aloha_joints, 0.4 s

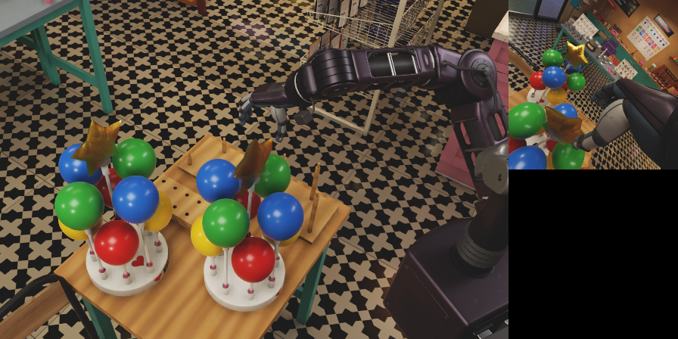R joints 132 3 -89 83 98 -69 54, 438 181 557, 8 7 -99, 82 56 10, 65, tips 13 1 105, 18 78 105, 3 78 105, -10 78 102, -23 77 91. Torso joints 696. Base. Camera -170 526 1204, 59 -32 -74, -44 -90 4
[2.297, 0.049, -1.551, 1.454, 1.713, -1.204, 0.937, 0.80, 0.013, 0.001, 0.105, 0.018, 0.078, 0.105, 0.003, 0.078, 0.105, -0.010, 0.078, 0.102, -0.023, 0.077, 0.091, 0.696, 0.000, 0.000, 0.000]

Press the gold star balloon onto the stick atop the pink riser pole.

[2.380, 0.112, -1.582, 1.612, 1.761, -1.169, 1.034, 0.80, 0.013, 0.000, 0.105, 0.018, 0.078, 0.106, 0.003, 0.078, 0.105, -0.010, 0.079, 0.102, -0.023, 0.080, 0.090, 0.696, 0.000, 0.000, 0.000]
